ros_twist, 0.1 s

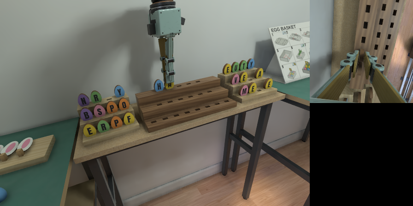R 957 -1 947, 0 0 -100, -100 0 0, 17. Base. Camera 370 234 1144, 86 -24 -44, -32 -94 -11

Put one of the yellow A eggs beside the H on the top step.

twist: {linear: {x: 0.000, y: 0.000, z: 0.000}, angular: {x: 0.00, y: 0.00, z: 0.00}}
gripper: {position: 0.021}
cmd_vel: {linear: {x: 0.000, y: 0.000}, angular: {z: 0.00}}
